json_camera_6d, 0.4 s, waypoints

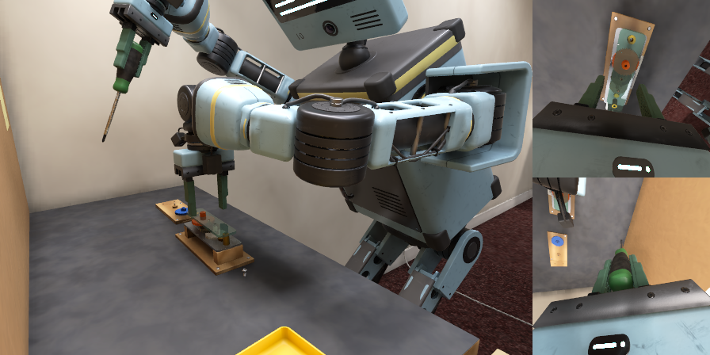R -269 -217 641, -29 96 -5, -37 -16 -91, 29. L -121 59 681, 2 97 25, 82 -16 55, 58. Base. Camera 322, -2 -97 -25
{"right": {"position": [-0.269, -0.217, 0.641], "rotation": [0.881, 0.251, -0.401, -0.372, -0.157, -0.915], "gripper": 0.029}, "left": {"position": [-0.121, 0.059, 0.681], "rotation": [-0.573, -0.195, 0.796, 0.819, -0.160, 0.551], "gripper": 0.058}, "base": [0.000, 0.000, 0.000]}

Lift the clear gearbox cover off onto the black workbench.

{"right": {"position": [-0.269, -0.217, 0.641], "rotation": [0.881, 0.251, -0.401, -0.372, -0.157, -0.915], "gripper": 0.001}, "left": {"position": [-0.116, 0.084, 0.680], "rotation": [-0.574, -0.189, 0.796, 0.818, -0.166, 0.551], "gripper": 0.058}, "base": [0.000, 0.000, 0.000]}
